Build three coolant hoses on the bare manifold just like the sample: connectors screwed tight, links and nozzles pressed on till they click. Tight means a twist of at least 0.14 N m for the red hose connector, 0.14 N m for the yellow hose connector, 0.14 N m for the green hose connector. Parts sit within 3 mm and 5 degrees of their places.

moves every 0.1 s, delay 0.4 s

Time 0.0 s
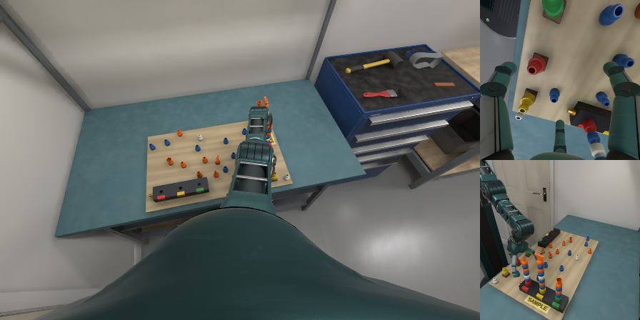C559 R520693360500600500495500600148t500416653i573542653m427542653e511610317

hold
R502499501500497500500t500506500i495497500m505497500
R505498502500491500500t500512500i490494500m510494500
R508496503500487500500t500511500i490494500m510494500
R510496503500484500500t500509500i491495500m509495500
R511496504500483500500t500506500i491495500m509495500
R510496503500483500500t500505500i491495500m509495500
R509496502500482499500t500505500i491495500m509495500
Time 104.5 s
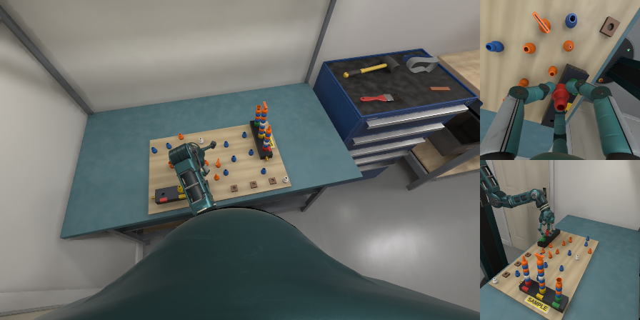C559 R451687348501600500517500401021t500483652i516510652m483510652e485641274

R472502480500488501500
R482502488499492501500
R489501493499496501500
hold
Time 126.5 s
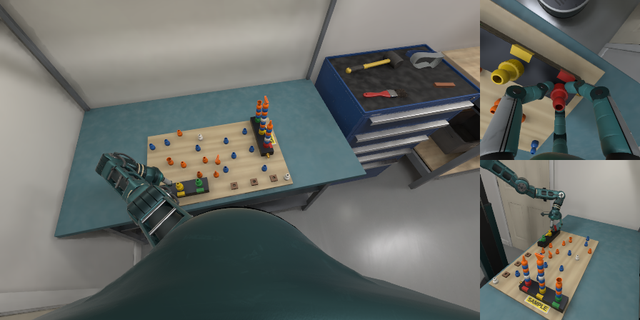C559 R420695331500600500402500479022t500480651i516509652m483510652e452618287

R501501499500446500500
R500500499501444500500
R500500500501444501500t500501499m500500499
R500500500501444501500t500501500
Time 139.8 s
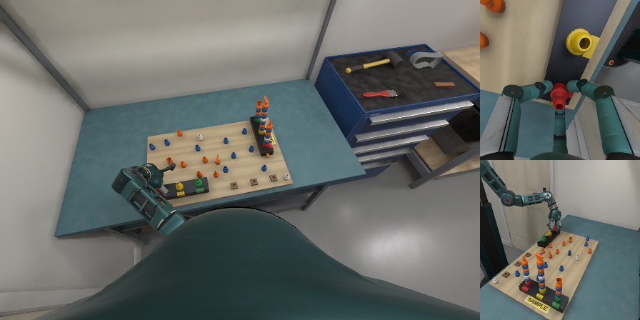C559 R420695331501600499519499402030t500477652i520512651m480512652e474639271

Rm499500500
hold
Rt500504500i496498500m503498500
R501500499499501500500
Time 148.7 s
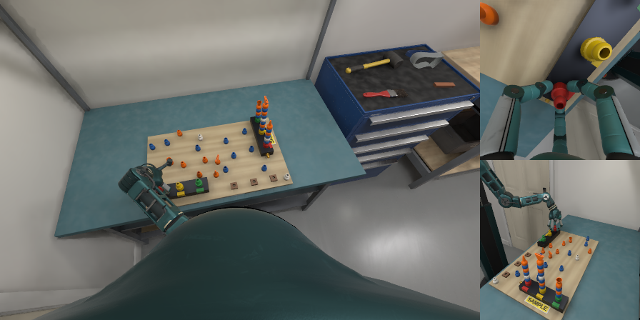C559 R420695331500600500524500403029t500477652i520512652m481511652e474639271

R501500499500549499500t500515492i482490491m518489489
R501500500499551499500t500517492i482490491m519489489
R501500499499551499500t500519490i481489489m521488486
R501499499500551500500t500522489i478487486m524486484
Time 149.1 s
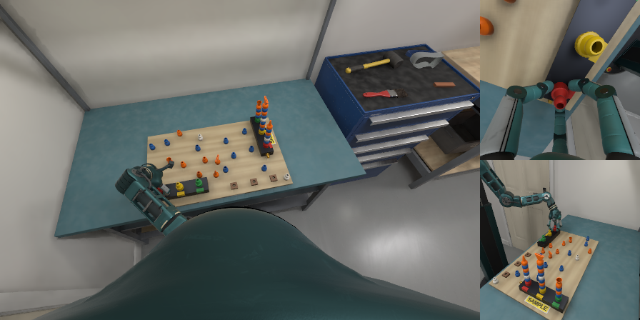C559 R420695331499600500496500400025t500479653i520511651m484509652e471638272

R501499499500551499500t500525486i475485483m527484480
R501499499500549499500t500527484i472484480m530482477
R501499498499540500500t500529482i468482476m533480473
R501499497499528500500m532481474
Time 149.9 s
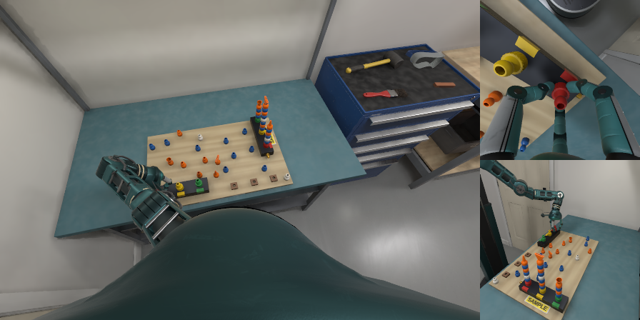C559 R420695331500600501404500474021t500481651i518510650m486508650e453619286

hold
hold
hold
Rt500525486i471482480m527484480
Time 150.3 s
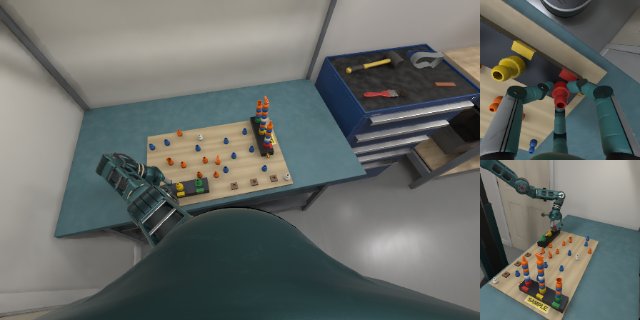C559 R420695331501600500403501476021t500481651i518511651m486508650e452618287

Rt500511495i487492493m512493493
Rt500499500i500500501m500500501
R501499498t500499500i501500500m499500500
Rt500499500i501500500m499501500
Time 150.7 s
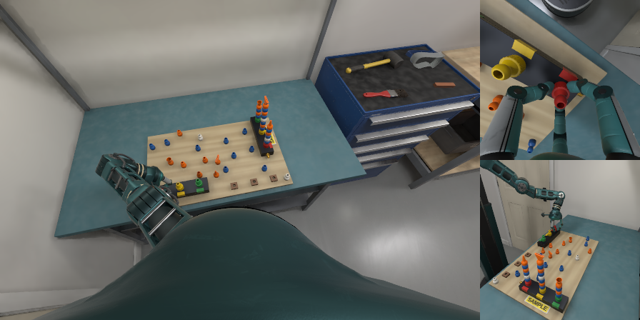C559 R420695332501600501403501475021t500481651i518511651m487508650e452618287

Rt500499500i501501500m499500499
Rt500496500i504502500m497502499
Rt500490500i508504501m490506500
Rm488507500
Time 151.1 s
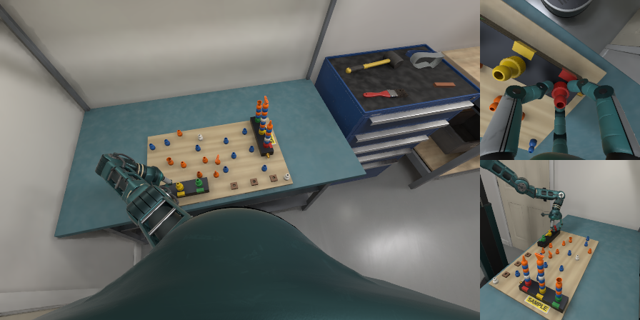C559 R420695332501600501403501477026t500479652i520511651m483510652e452618288

Ri504502501m492505501
Rm497502501
R500499499500501500500
R500498498500502500500
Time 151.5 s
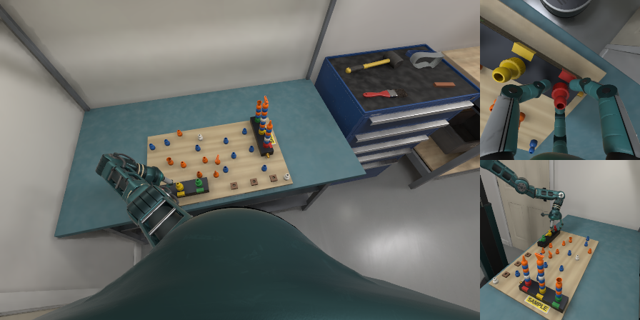C559 R420695332501600500403501477042t500470652i526515652m475514651e452618288

R500496498
R500494499499499501500
R500488500499492501500
R500483500500484500500
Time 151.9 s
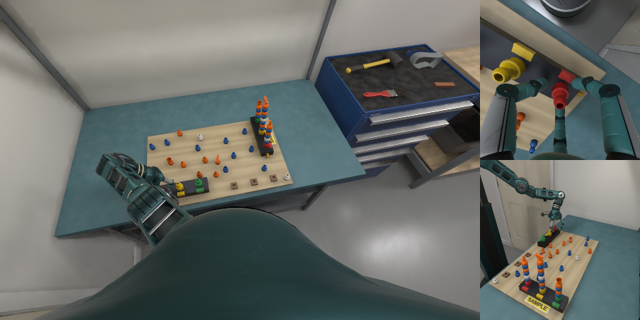C559 R420695331500600500402501478047t500468652i527516653m472516652e452618287

R502479500500479500500
R506477501500479500500
R516475507501481501500
R527472512502483501500
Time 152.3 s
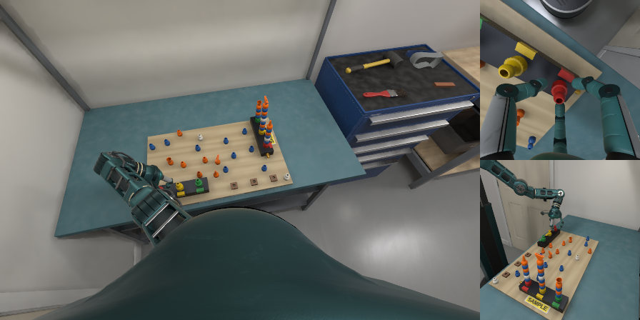C559 R420690331500600500405500468047t500468652i527516653m472516652e454622285

R540474515501486500500
R548478517499489499500
R549488522499491498500
R546497528500492499500
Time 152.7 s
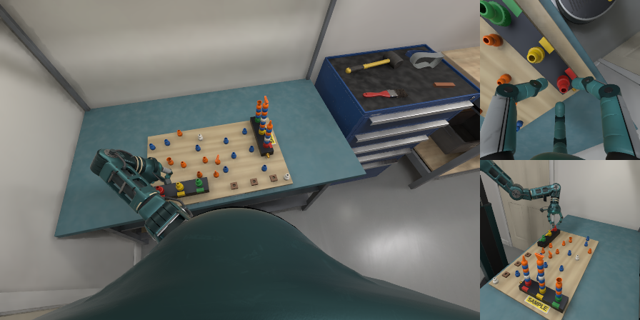C559 R426680334499600501418499443047t500468652i527516653m472516652e462630281

R545505533500493499500
R543510536500493500500
R543512535500493500500
R544512533501492500500
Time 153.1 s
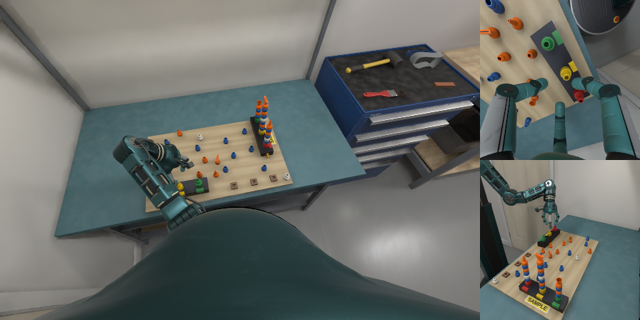C559 R445674342500600500427500432047t500468652i527516653m472516652e473634282

R542511528501493500500
R539510523501494500500
R530507517501495500500
R523505512501496500500
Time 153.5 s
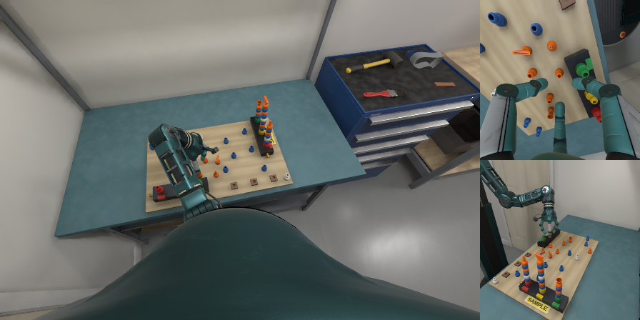C559 R463678356500600499434499425047t500468652i527516653m472516652e481635286

R515503508500497499500
R509502505
R504501503
R502500501501500500500
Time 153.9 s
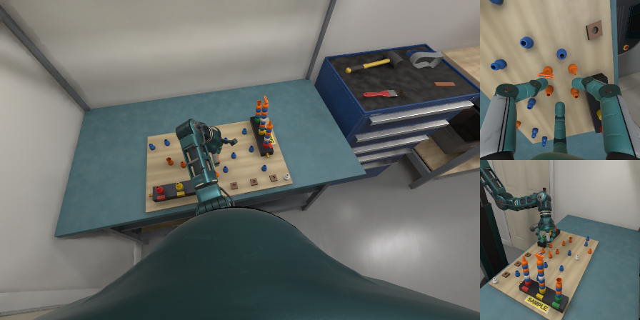C559 R476682364500600500440499420047t500468652i527516653m472516652e487635289

hold
hold
hold
B507500505
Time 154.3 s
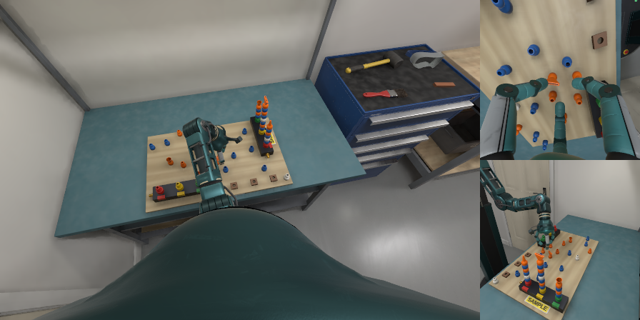C559 R479682366500600500441500419047t500468652i527516653m472516652e488635289

B521500516
B538501530
R498503505 B550502541
B555502544
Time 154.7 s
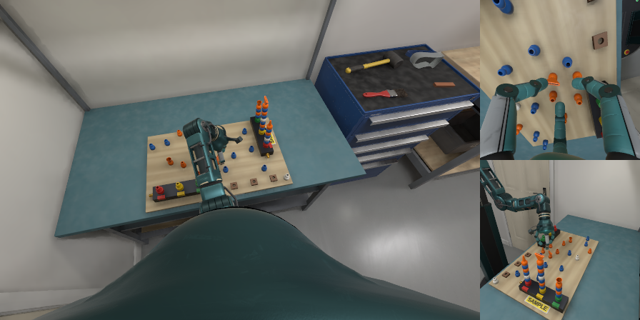C559 R479682366500600500441500419047t500468652i527516653m472516652e488635290

R498503504 B553502541
B543502534
B528501523
hold
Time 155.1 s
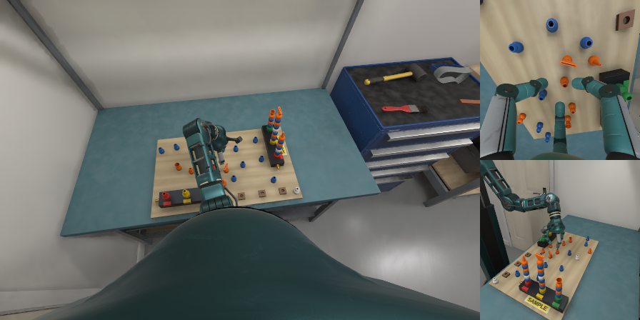C559 R479682366500600500441500419047t500468652i527516653m472516652e488635289

R502496494
hold
hold
hold
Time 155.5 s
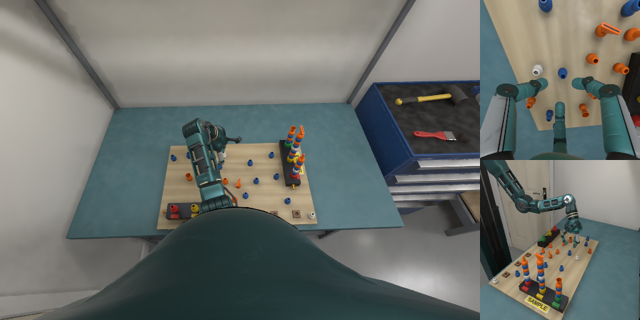C559 R479683365501600499441500419047t500468652i527516653m472516652e489635288

hold
hold
hold
hold
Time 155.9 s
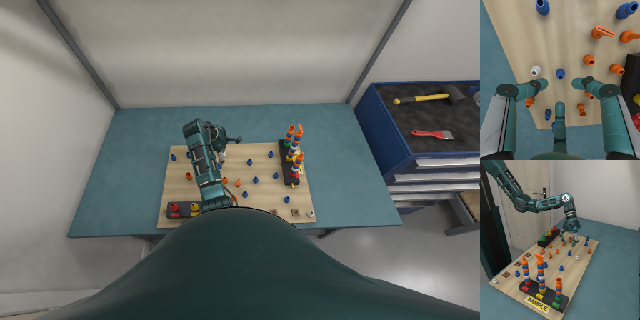C559 R479682366500600500441500419047t500468652i527516653m472516652e488635290

hold
R500510500
R499520500
R499525499
